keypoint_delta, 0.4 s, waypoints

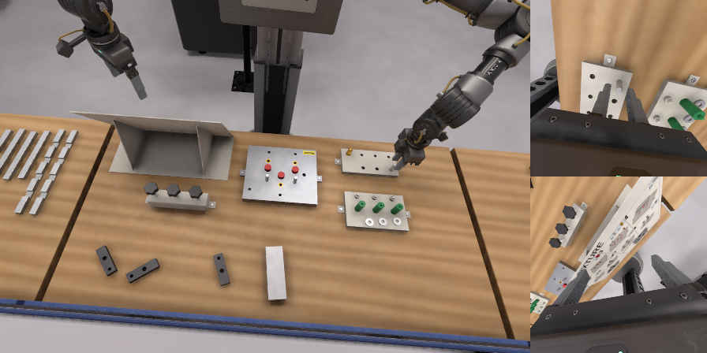R -344 524 563, 0 100 0, -74 0 67, 110. L 481 789 495, 0 100 0, -7 0 -100, 28. Base. Camera 857, 3 88 48, 100 -3 0

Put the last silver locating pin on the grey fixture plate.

R500500500502499501500499498 L500520500500500498499500498 B500500500
